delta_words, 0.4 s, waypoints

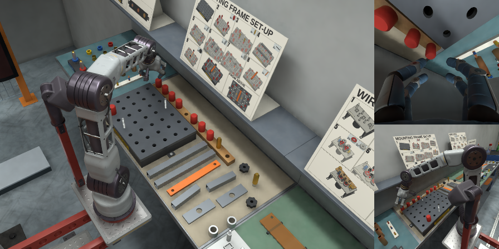R -146 1046 1296, 7 87 49, -99 0 13, 39, tips 19 -27 147, 18 27 147, -18 27 147, -18 -27 146. Base. Camera 1161, 0 73 68, 100 0 0

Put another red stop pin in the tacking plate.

R right 19 down 16 away 20 tipaway 2 cw 2t500499500i500500500m500499499r500500500 B500500500
